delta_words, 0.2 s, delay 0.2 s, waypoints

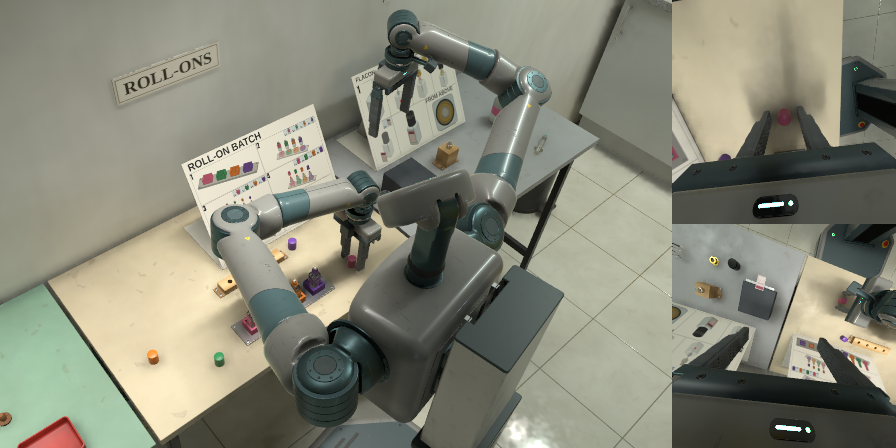R 203 1020 1352, 0 100 1, -63 1 -78, 128. L 128 1315 1123, 0 100 0, 66 0 -75, 48. Base. Camera 2137, 5 72 69, 100 -6 0

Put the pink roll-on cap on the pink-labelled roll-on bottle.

R right 0 tipaway 0 L right 0 tipaway 0 close 48 B500500500
